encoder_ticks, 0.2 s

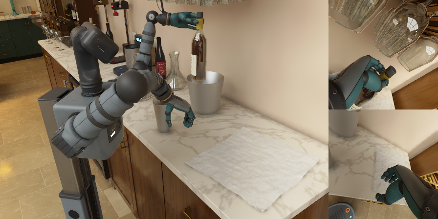R joints 131 4 -101 113 -88 57 -94, 318 137 184, -10 4 -99, 86 50 -7, 48, tips 15 15 125, 21 78 126, 4 78 126, -12 79 122, -27 81 110. L joints 5 85 70 81 85 -82 72, 353 522 499, 83 -53 -17, -54 -84 0, 21, tips 15 -30 124, 20 -66 125, 4 -66 126, -13 -65 122, -28 -63 109. Torso joints 778. Camera 510 -784 716, -23 86 -45, 97 23 -6
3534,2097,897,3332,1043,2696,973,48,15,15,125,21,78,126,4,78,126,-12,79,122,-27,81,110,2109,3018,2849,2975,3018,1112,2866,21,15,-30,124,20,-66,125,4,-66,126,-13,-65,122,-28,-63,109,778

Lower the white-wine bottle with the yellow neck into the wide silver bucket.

3534,2098,896,3334,1042,2696,974,48,15,16,125,21,78,126,4,78,126,-12,79,122,-27,80,109,2102,3030,2836,2962,2924,1149,2899,6,21,-65,108,20,-47,118,4,-54,121,-13,-58,120,-28,-63,109,778
